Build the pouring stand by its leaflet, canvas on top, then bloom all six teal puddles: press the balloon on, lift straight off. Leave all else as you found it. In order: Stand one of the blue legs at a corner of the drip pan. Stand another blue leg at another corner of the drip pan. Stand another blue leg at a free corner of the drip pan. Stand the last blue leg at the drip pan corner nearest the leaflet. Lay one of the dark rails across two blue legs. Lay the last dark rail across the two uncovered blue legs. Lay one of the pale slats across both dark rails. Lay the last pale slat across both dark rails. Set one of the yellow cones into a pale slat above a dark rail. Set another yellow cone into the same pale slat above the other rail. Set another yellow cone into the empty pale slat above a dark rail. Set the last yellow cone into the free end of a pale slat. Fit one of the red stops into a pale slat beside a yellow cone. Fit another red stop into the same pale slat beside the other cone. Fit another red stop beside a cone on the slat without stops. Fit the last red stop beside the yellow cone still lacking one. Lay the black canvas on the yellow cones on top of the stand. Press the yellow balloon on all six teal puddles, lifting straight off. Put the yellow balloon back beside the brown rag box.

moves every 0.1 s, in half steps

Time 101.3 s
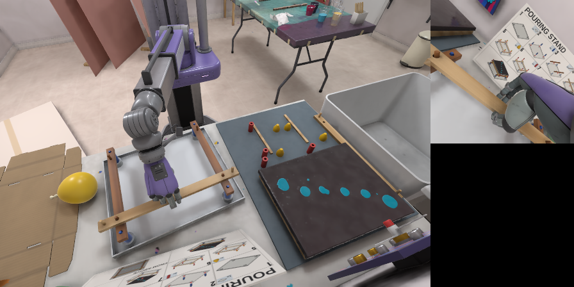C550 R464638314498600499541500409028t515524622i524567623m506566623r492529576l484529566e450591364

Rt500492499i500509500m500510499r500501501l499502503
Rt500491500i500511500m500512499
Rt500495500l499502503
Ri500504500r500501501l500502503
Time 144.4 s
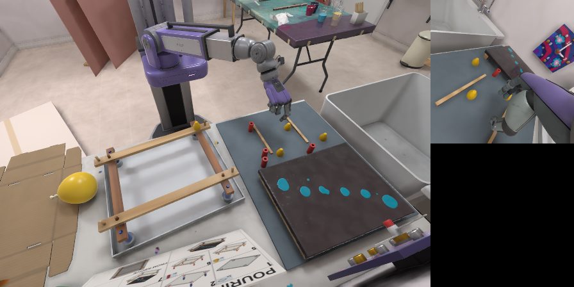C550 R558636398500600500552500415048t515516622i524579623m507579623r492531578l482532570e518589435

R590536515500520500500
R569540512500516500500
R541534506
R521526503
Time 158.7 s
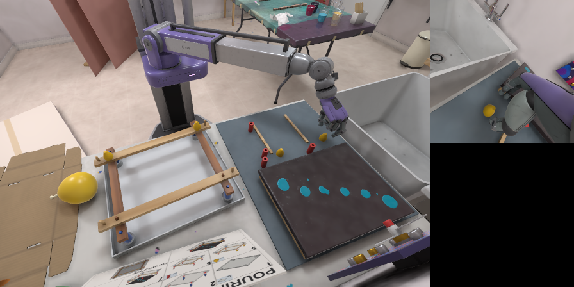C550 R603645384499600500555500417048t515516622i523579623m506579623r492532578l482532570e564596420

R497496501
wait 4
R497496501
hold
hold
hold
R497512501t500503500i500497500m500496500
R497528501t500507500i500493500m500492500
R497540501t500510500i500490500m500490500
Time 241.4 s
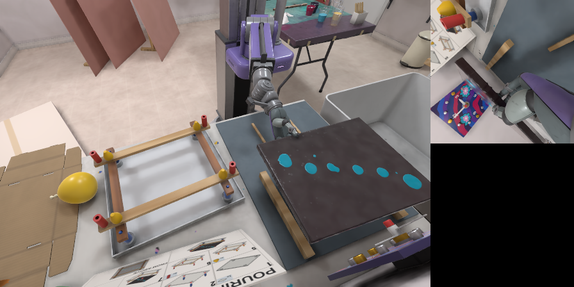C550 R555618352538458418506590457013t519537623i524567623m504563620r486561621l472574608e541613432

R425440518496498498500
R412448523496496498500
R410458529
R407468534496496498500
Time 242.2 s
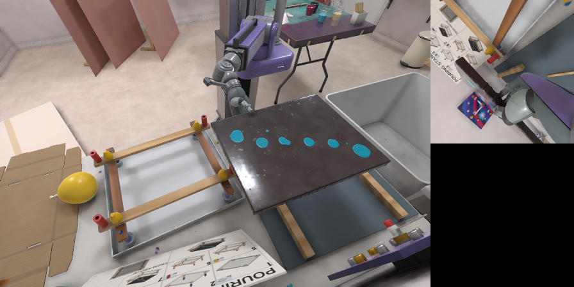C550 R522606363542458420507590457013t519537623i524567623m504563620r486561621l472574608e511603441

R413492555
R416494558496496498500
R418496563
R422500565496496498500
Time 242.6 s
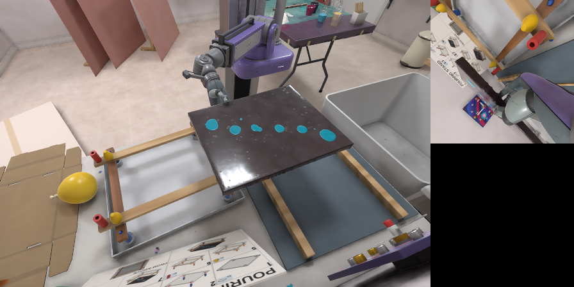C550 R505605374544458421508590457013t519537622i524567623m504563620r486561621l472574608e496603449

R423502568
R425508567496496498500
R425516567
R425526562497496497500
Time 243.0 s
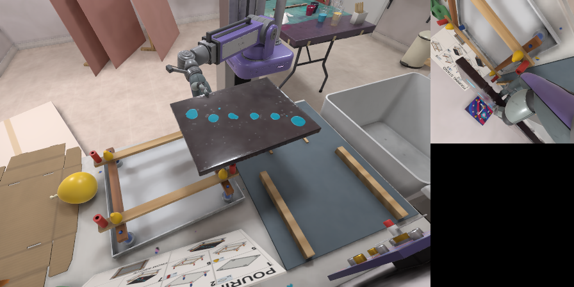C550 R489606387546458422509590456013t520537622i524567623m504563620r486561621l472574608e483604459

R428534557499496497500
R434538547
R443538538498498499500
R458530525
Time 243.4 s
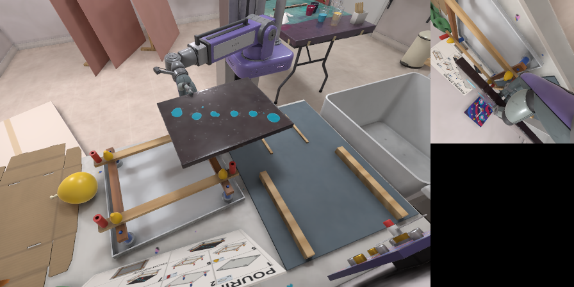C550 R475613398548458423510590457013t520537623i524567623m504563620r486561621l472574608e470610466

R474520514
R490508507
hold
R500498500
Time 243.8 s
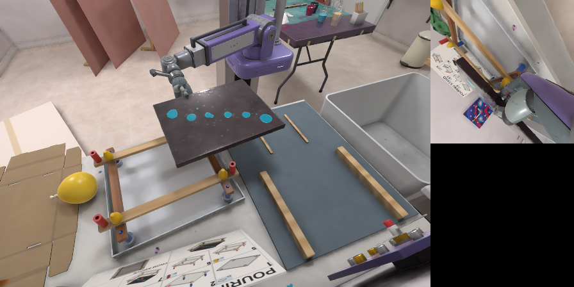C550 R470617401548458423510590457013t520537622i524567623m504563620r486561621l472574608e467612468

hold
hold
hold
hold
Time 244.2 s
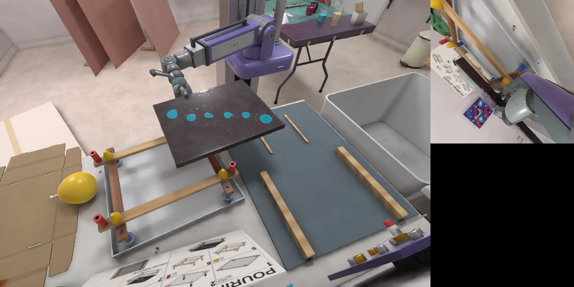C550 R470617401548458423510590457013t520537622i524567623m504563620r486561621l472574608e467612467

R503500499
hold
hold
hold
B501497500
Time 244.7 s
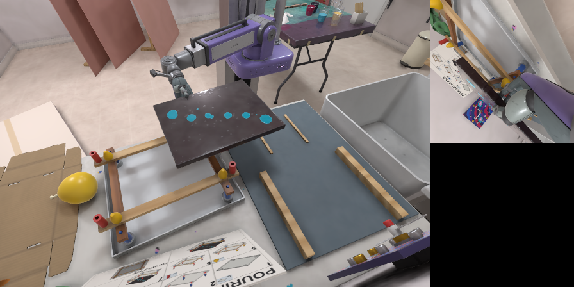C550 R470617401548458423510590457013t520537622i524567623m504563620r486561621l472574608e467612467

B504488500
B509475500
B514462500
B518451499
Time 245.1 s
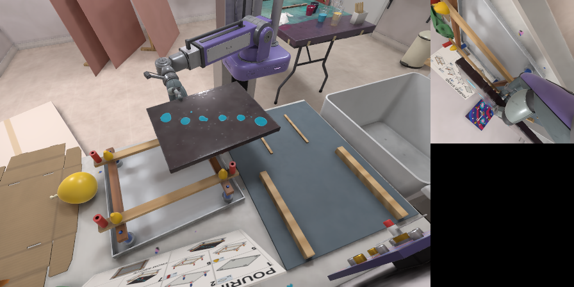C550 R463617395548458423510590457013t520537623i524567623m504563620r486561621l472574608e459612461

B520444499
B522440499
B522439500
B520443500
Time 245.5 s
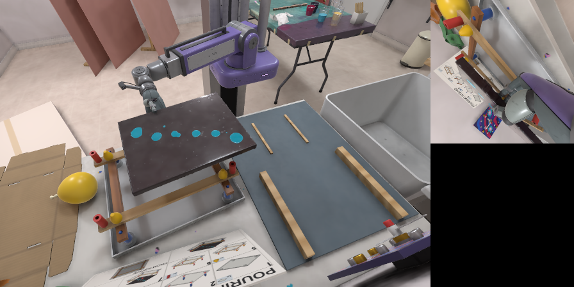C550 R442617379548458423510590457013t520537622i524567623m504563620r486561621l472574608e439612446

B518448500
B515458499
B511469499
B506483500
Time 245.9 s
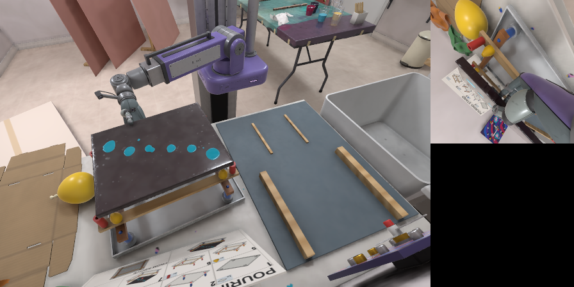C550 R427617367548458423510590457013t520537622i524567623m504563620r486561621l472574608e424612434

hold
hold
hold
hold
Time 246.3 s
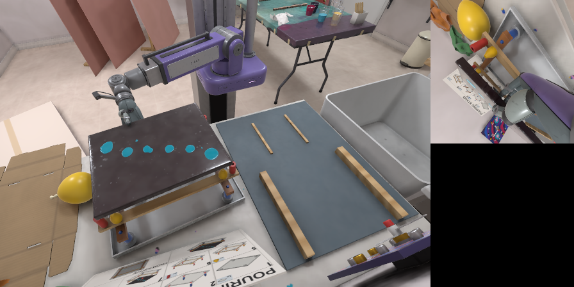C550 R426617366548458423510590457013t520537622i524567623m504563620r486561621l472574608e423612433

hold
hold
hold
R502502501
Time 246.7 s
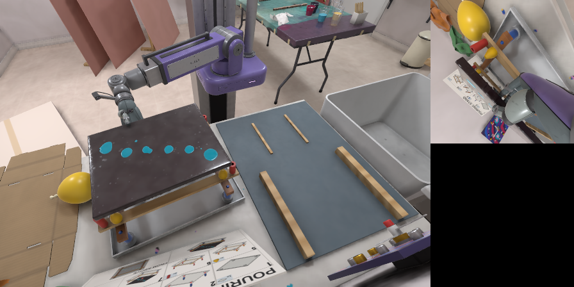C550 R426617366548458423510590457013t520537622i524567623m504563620r486561621l472574608e423612433

R502508501
R504514502
R506518501
R504516500
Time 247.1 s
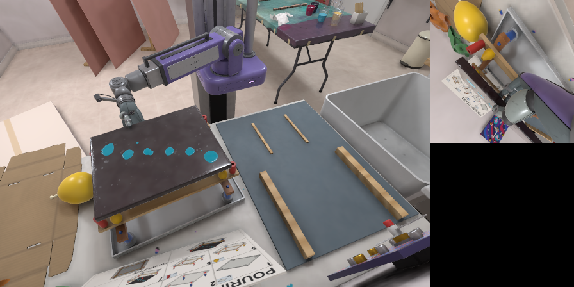C550 R426620366548458423510590457013t520537622i524567623m504563620r486561621l472574608e423615433

R504512500496498498500
hold
R502500501
hold
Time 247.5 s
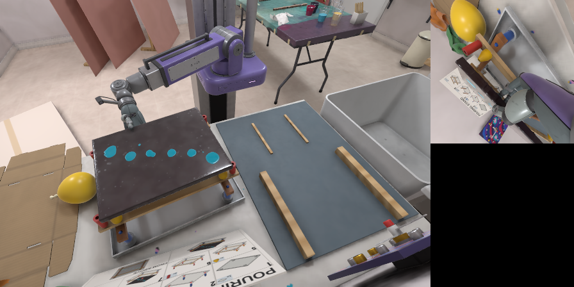C550 R427622366549458424510590457013t520537623i524567623m504563620r486561621l472574608e423617433

hold
R503500499500502500500
R504502500502502501500
R506506501508502502500
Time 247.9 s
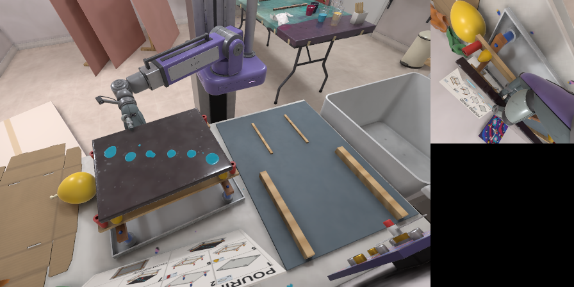C550 R427622366549459423509590458013t520537622i524567623m504563620r486561621l472574608e424616433

R504508500516502503500
R504510500524500505500
R502508501531498505500
R502506501534498507500
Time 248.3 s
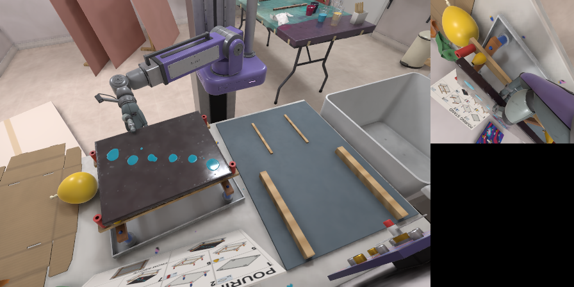C550 R427625366550471418505595470013t519538622i524567623m504563621r486561621l472574608e425611432

R500506500536498508500
R500504500534498507500r501493498
R500502500531500505500t503529484m501488495r501491497
R501500498521500503500m501486494
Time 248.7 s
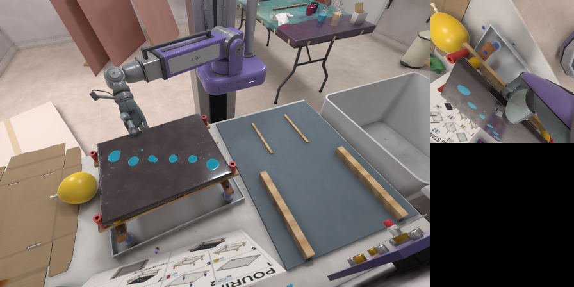C550 R427627366551494414499600493012t518540621i525567623m504566622r485565622l472574608e425602428

R503500499513498501500t504527485r502489497
R500500500509498500500i499490498r502488497
hold
hold
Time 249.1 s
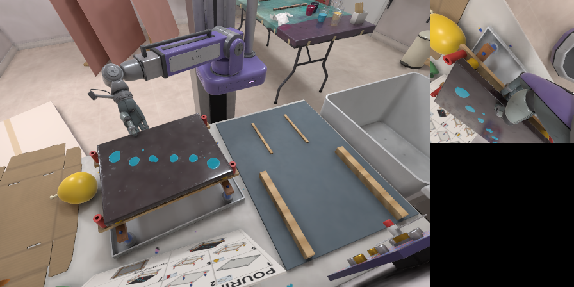C550 R427628366552503414497600502011t517540621i525567623m504566622r485566622l472574608e425600426

hold
hold
R503498499513504506500t502516493i499495499m500492497r501493498
R503494499524510511500t500501500i500499500m500499500r500499500
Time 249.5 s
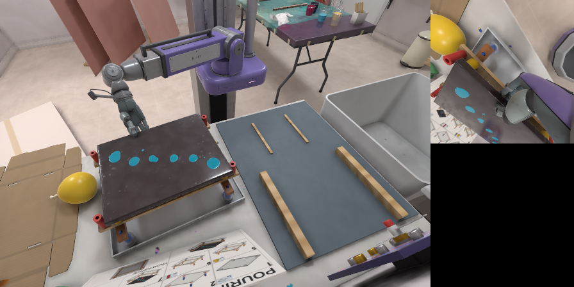C550 R427628366551505414496600504012t517540621i525567623m504566622r485566622l472574608e425599426

R503494499530512512500t500499500i500501500m500501500r500501500l500501500
R503494497528512511500
R503494497528512511500t500500499i500501500m500501500r500501500l500501500
R503494497525512512500t500500499m500501500l501502500
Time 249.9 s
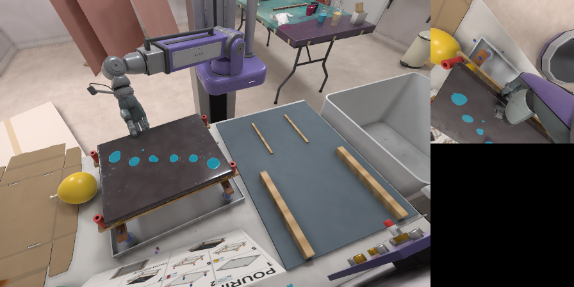C550 R427627366542526413488596524016t517538621i525569624m504568623r485568623l471576608e431591421

R501496498516508508500t500497500i500504500m500504500r500505499l500504499
R500498500t499486500i499507499m500508499r501506498l500506499
R497498507t499486501i496506499m500506500r501506497l501503499
R495500515t499490501i496501499m500503500r502503498l501500500
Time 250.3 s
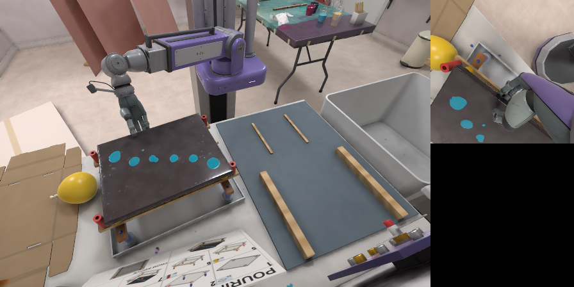C550 R427627366538534414486594531034t516527621i524576623m504575622r485574621l471581607e433589419

R490500526i497497500m500499500r502500499l501497500
R486500535t499499500i499496500m500498500r501498500l501497501
R483496543m500498500r501498500l501497501
R484492545m500498500l500497501
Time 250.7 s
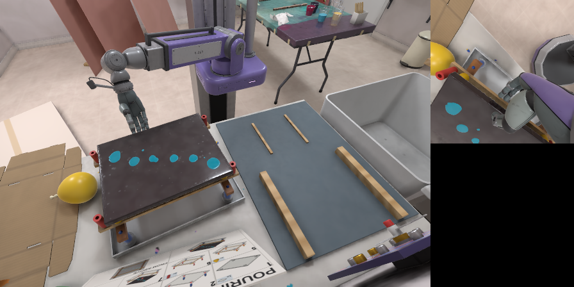C550 R424627371538534414486594531035t515523622i521573623m504574623r487573620l472578607e431589425

R485484542m500498500
R486474535l500498500
R488464525
R492460518
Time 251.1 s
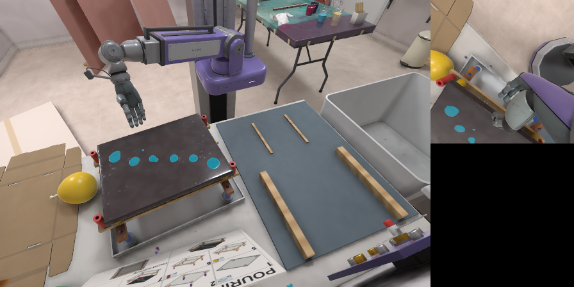C550 R421623380538534414486594531034t515523622i521572623m504572623r488573620l472575607e428585431

R497466512
R499474506
R501486503l500499500
R500494500
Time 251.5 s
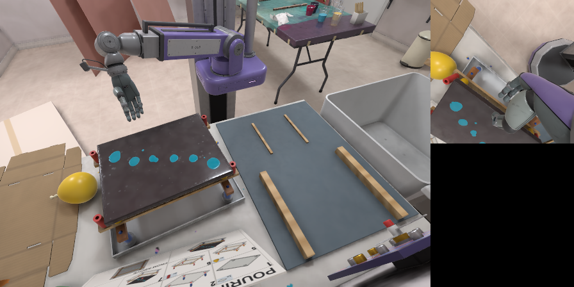C550 R420617381538534414486594531034t515523622i521572623m504572623r488573620l472574607e428581432

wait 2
Rl501499500
Rt500497500i500503500m500503500r500502500l500504500
R499496497499496502500t500493500i500506500m500506500r500506500l500506499
R496492494500492504500t500490500i500509500m500509500r500509500l500510498
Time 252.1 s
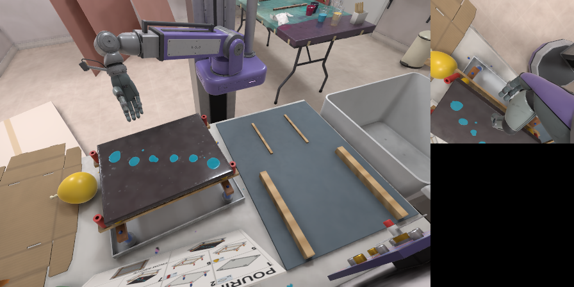C550 R420617381539534414485594530043t515519622i521576623m504576623r488577620l472578607e427581432

R491486487498486510500t500489500i500510500m500510500r500511500l500510498
R487480481495480515500t500489500i500511500m500511500r500511500l500509498
R482474476491474520500t500489500i500511499m500511500r500511500l500508497
R481472474490470522500t500489500i500510498m500511500r500511500l500508497
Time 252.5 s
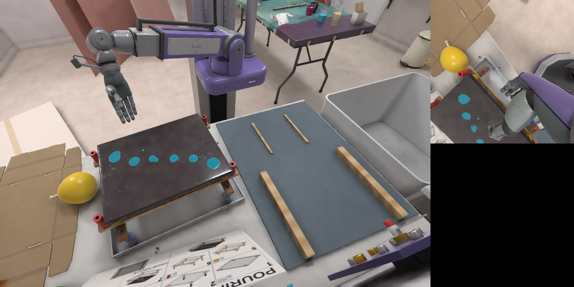C550 R417613377548535420471593523070t515505622i521590622m504590623r488591620l472590604e424577429

R479474473492470523500t500489500i500510498m500511500r500511500l500508497
R479476473491468524500t500489500i500510498m500511500r500511500l500508496
R479480473491468524500t500489499i500510497m500511499r500508500l499509495
R480484471491468524500t500489498i500510496m500511498r500510497l500509495
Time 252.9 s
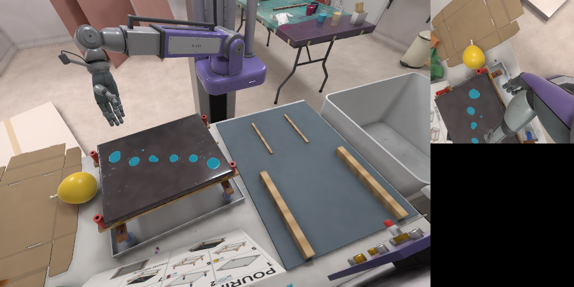C550 R413609372559539429452587509093t515492621i521603619m504604622r488604620l472601599e419574423

R480488471492470523500t500489496i500510495m500511496r500509496l500510493
R480490471492470523500t502488495i500512493m500511494r500511494
R479492473493470525500t502488495i500510492m500511492r500511493l499509493
R479494473493468525500t499490495i500510493m500510493r500511492l498509491
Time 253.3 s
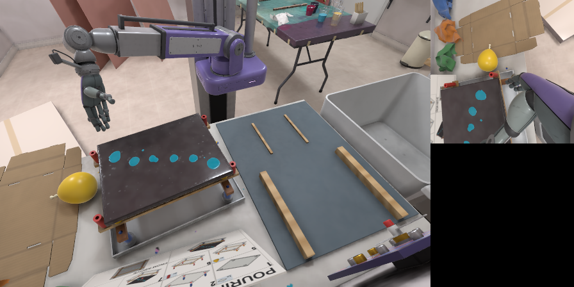C550 R409607367566546441438578492093t516477616i521616611m504618615r487618612l471612591e415572417

R482496472494468523500t499494496i500506495r500506495
R482496472494470523500r500504497
R482496472493470525500m500501499
R482498472493470525500
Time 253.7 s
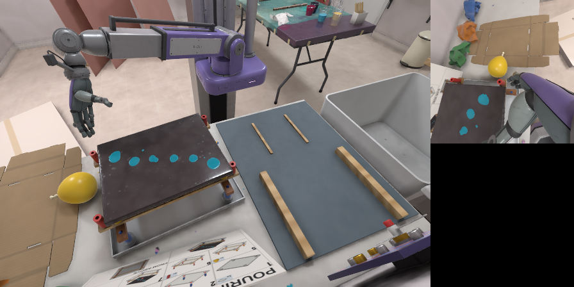C550 R406607361569555453430566474093t516477616i521621607m504623612r487623608l470617586e410570412

R482500472494468523500
R482500472494470523500
R482498472493470525500
R484498473495470526500t500500498
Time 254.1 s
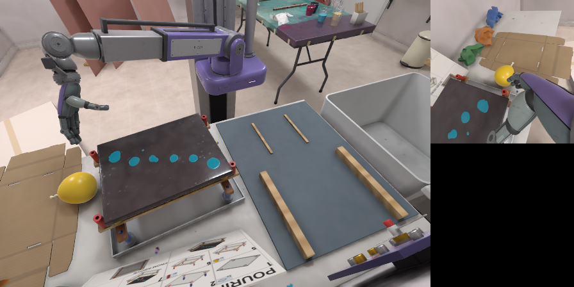C550 R402608356568565465427552455093t515472613i521621607m504623611r487623608l470617586e406570405

R484500473495470524500t500500499
R484500473495470524500
R485500471495468524500
R485500471495468526500
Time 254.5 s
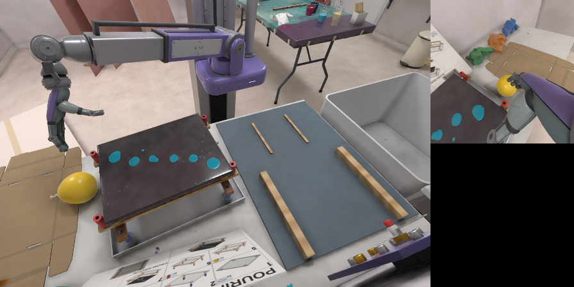C550 R398608351562575478432538438093t515472612i521621607m504623611r487623608l470617586e403569399

R484502473495470526500
R485502475495470526500
R484502473497470525500
R486502474497470525500
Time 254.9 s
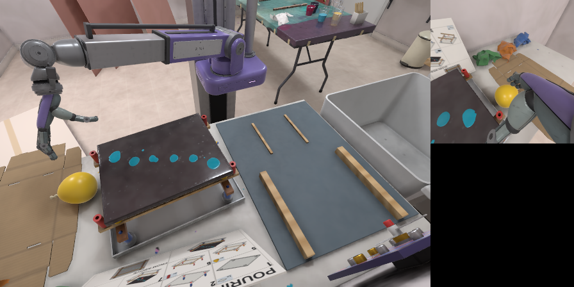C550 R395610345552585488441525423093t515472612i521621607m504623611r487623608l470617586e401568393

R487504472497470525500
R486506474495470526500
R486508474496470527500
R485510475497470525500
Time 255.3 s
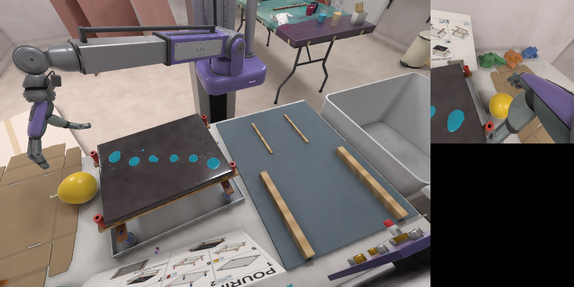C550 R391611340537593495456513411093t515472612i521621607m504623611r487623608l470617586e399569387

R486512474497470525500
R486516474497470525500
R488520474496468527500
R488524474498468528500
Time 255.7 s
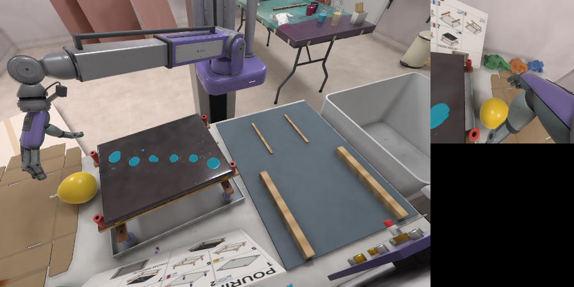C550 R388615335523597499472506404093t515472612i521621607m504623611r487623608l470617586e398571381

R488530474498470528500
R487534476499472526500
R489540482499476522500
R491542485498480519500
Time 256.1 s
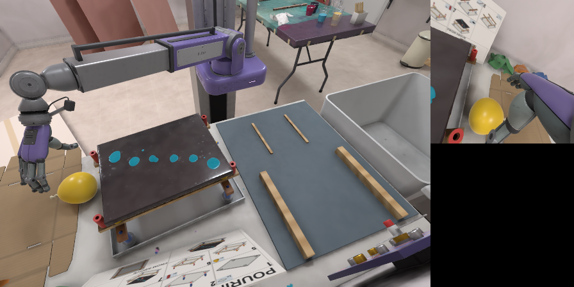C550 R384623330505600501493501400093t515472612i521621607m504623611r487623608l470617586e397576376

R496536489499486513500
R498526495499492506500
R499514497
hold
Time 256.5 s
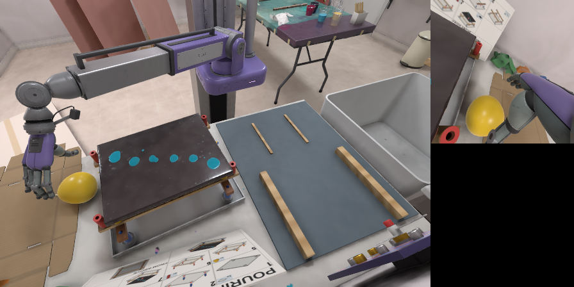C550 R383628329500600500498500400093t515472612i521621607m504623611r487623608l470617586e397582375

hold
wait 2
R502516501t500501502i500498502m500498502r500497502l501498502
R504536502499500502500t500505504i500495504m500495504r500494505l502495505
R504556502t500505503i500495504m500494504r500494504
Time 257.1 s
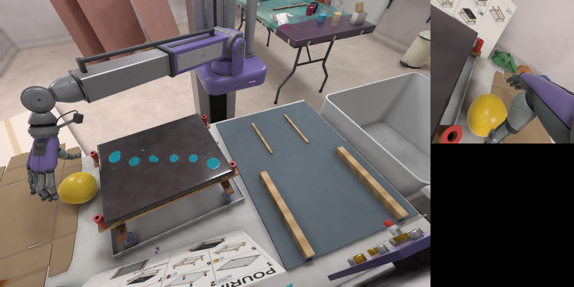C550 R383633329500600500498500400093t515475614i521618610m504620614r487619611l471614589e397585375

R503564499t500504502i500494504m500494504r500494504l501496504
R503568499i500494504m500494504r500495503l500496504
R502562501
R501548503t500501500
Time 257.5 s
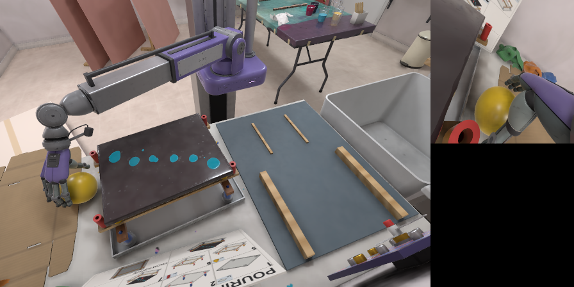C550 R384646329500600500498500400093t515478616i521611615m504613619r488613615l472609593e398596375

R499530502t500502500
R502514501t500504501
Ri500498501m500499500
Rt500509503i500495502m500497501
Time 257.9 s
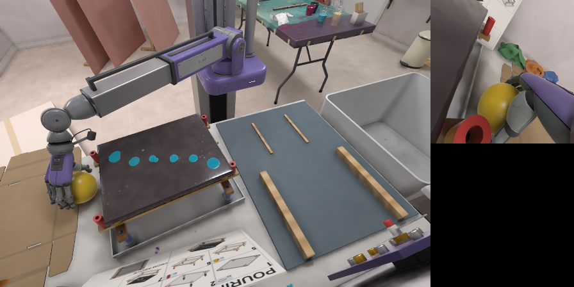C550 R384649329500600500498500400093t515482617i521611615m504612619r488613615l472609593e398600375

Rt500501501i500501500m500501500
Rt500499500i500502499m500501500
hold
Rt500499500i500497501m500498501r500498501l500499501
Rt500504503i500493504m500494503r500494503l500496503
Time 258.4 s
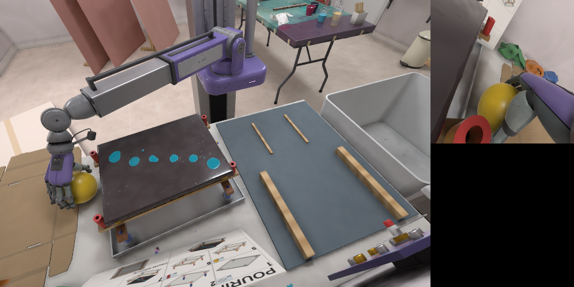C550 R384649329500600500498500400093t515483618i521610615m504612619r488613615l472609594e398600375

Rt500508504i500491505m500491504r500491504l500493505
Rt500511503i500490504m500490503r500490503l500492505
Rt500509501i500495501m500496501r500491502
Rt500507501i500497501m500496500
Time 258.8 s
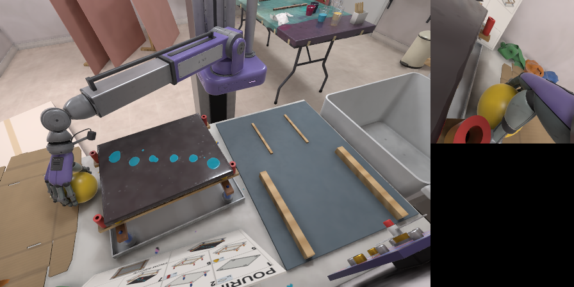C550 R384649329500600500498500400093t515491621i521601620m504602623r488601619l472600599e398600375

Rm500496500r500498500
Rt500500501i500499501
Rt500501500i500498501l500501500
Rt500501500
Ri500499500m500499500r500498500l500499500
Rt500508501i500497501m500497500r500496500l500497502
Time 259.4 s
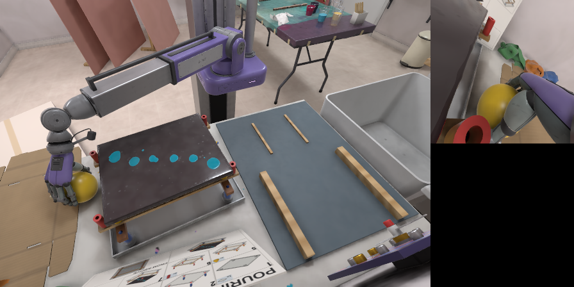C550 R384649329500600500498500400093t515492622i521602620m504600623r488599619l472599600e398600375

Rt500510501i500496501l500495503
Rm500496500
Rt499508501i500496501r500497500
hold
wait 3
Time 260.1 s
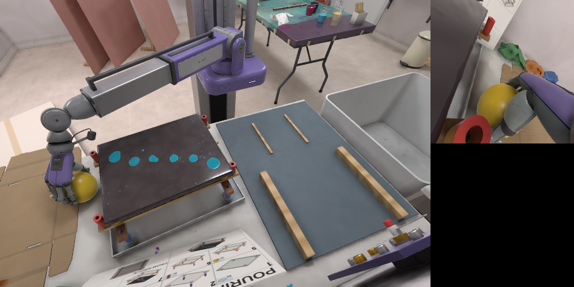C550 R384649329500600500498500400089t516495622i521599620m504598622r488597619l472595602e398600375

R502488501
R502474501
R502454501
R502440501
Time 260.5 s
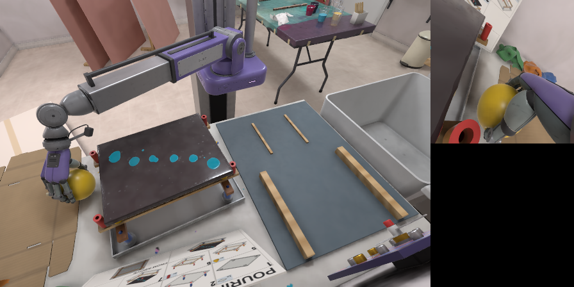C550 R384643329500600500498500400089t515495622i521599620m504598622r487596619l472595602e398597375

R502428501
R508424502
R519418502
R534414502
